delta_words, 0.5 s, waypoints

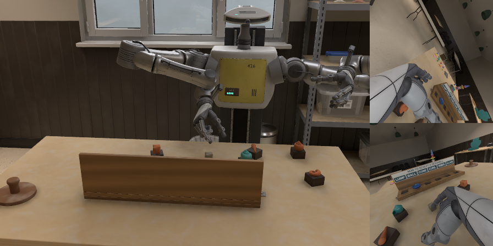R 116 541 1261, 52 67 -52, -70 0 -71, 45, tips 12 9 134, 16 93 136, 7 47 80, -11 44 71. L 483 343 1219, -94 6 -32, -32 -41 86, 104, tips 9 10 133, 25 -112 135, 6 -113 135, -11 -113 131. Base. Camera 601, 0 36 93, 100 1 0

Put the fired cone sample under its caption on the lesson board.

R right 55 down 1 near 9 cw 2 open 1t500500500i500500500m500500500r500500500 L right 0 tipaway 0 B500500500
